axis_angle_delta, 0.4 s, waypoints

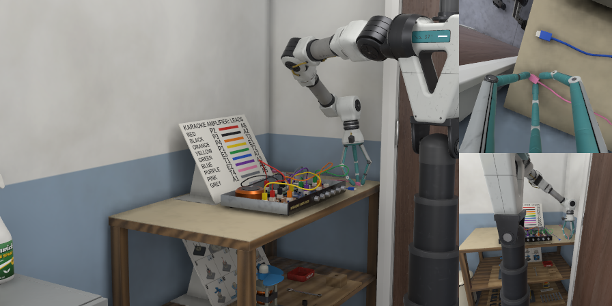R -339 -565 853, -3 15 -99, 12 -98 -15, 22, tips 0 -20 200, 14 8 199, -14 8 200. Base. Camera 1673 1066 1345, -64 -76 -15, -76 64 0

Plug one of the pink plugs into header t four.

position: 0.0 0.0 -0.1; rotation: -0.95 -0.30 0.12 0.2; gripper: 0.4; thumb: 0.0 0.6 -0.2; index: -0.4 -0.2 -0.2; middle: 0.5 -0.3 -0.2
base: 0.0 0.0 0.0
